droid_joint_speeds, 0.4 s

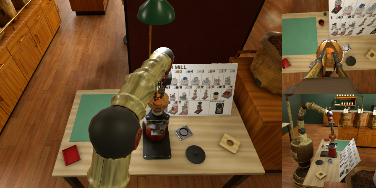R joints 78 1 21 87 4 62 -22, 168 -560 362, 10 -14 -98, -84 -54 0, 16. Torso joints 144. Base. Camera -104 21 1084, 36 -56 -75, -85 -53 -1

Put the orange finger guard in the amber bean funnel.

[0.01, 0.00, 0.00, 0.00, 0.00, 0.00, -0.01, 0.94, 0.000, 0.000, 0.000, 0.000]
